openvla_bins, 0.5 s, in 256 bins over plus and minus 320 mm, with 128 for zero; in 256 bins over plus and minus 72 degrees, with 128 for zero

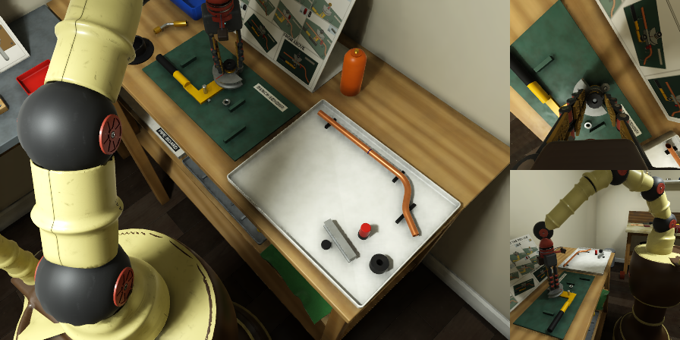R -70 -295 1186, 7 50 86, 99 -15 1, 41. Camera 943, -7 -50 -86

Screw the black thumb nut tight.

128 128 128 121 75 38 80
